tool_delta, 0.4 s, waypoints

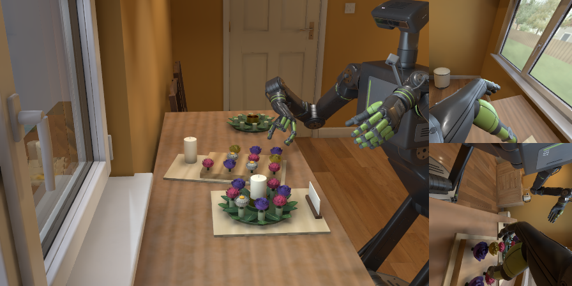R 238 630 1674, -42 80 -42, 71 0 -70, 67, tips 15 5 124, 24 87 126, 6 88 125, -10 40 66, -21 39 60. L 345 396 1118, -84 53 7, 12 6 99, 96, tips 15 12 123, 21 -106 124, 4 -106 125, -13 -107 122, -28 -104 102. Base. Camera 1585, 0 36 93, 100 1 0

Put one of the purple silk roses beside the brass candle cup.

R524492530499500499489t500505500i500494500m500495500r500500499l500500500 L500500500500500500500 B500500500
